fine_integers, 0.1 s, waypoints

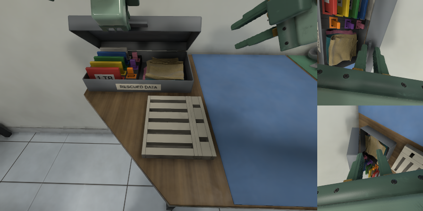R 595 -170 189, 67 30 -68, -61 -30 -73, 28. L 661 79 196, 74 0 -67, 67 1 74, 15. Base. Head 0 49. Camera 307 0 296, 66 0 -75, 0 -100 0
59538,-16988,18903,-20245,12825,-5758,2832,66077,7859,19607,17130,17358,7682,1476,0,0,0,-1,8497

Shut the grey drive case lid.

59528,-16997,18905,-20246,12868,-5747,2832,64188,7863,17678,17304,17413,7533,1473,10,32,-1,-1,8419
